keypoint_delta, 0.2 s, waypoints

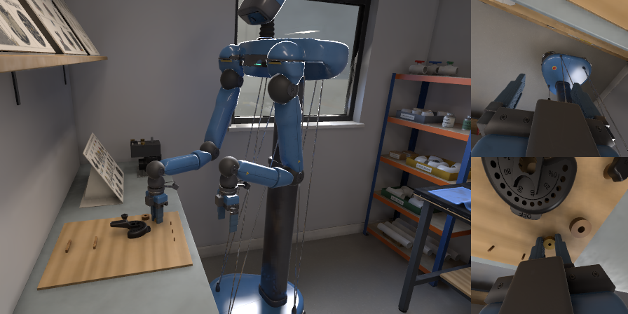R -310 659 1176, -1 100 0, -74 -1 67, 24. L -9 587 1043, 0 100 0, -45 0 89, 94. Base. Camera 1541, 1 30 95, 100 -4 0

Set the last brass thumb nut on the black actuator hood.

R499491503483500515518501483 L500500500 B500500500
